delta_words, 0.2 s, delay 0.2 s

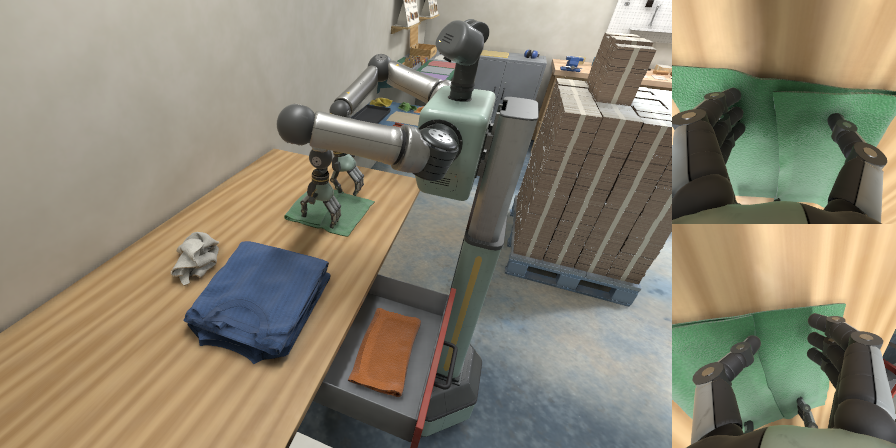R 73 731 1348, 23 97 -9, 89 -25 -39, 55, tips 0 -37 145, 23 36 146, 0 36 147, -23 36 146. L -33 752 1170, 0 100 0, -93 0 37, 100, tips 0 62 145, 23 -56 147, 0 -56 147, -23 -56 147. Base. Camera 1635, 2 55 83, 100 -3 0

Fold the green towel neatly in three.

R right 0 close 1t500500500i500500500m500500500r500500500 L right 5 down 1 near 1 tipaway 0 open 9t500506500i500495500m500494500r500495500 B500500500
